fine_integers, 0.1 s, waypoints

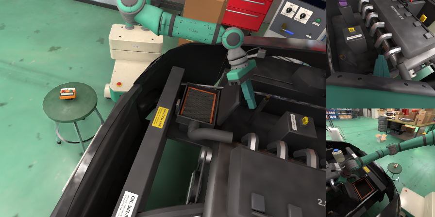R 689 543 787, 49 46 -74, 69 -72 0, 0. Camera 1214 135 1379, -63 7 -77, 0 100 9
68900,54331,78659,-25106,-10095,-9683,0

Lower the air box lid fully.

68742,53873,78843,-25114,-10091,-9693,0
